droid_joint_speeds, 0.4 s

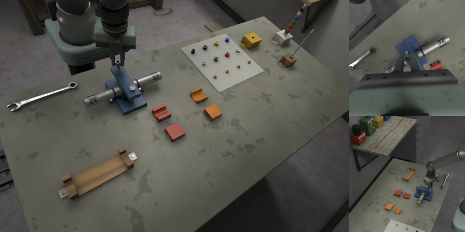R joints 14 -2 17 129 1 52 -150, 375 18 122, 0 0 -100, 46 89 0, 16. Torso joints 499. Camera 861 -184 631, -37 41 -83, 54 82 17

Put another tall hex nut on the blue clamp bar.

[0.00, 0.03, 0.00, 0.03, -0.01, -0.06, 0.00, 0.90, 0.000]
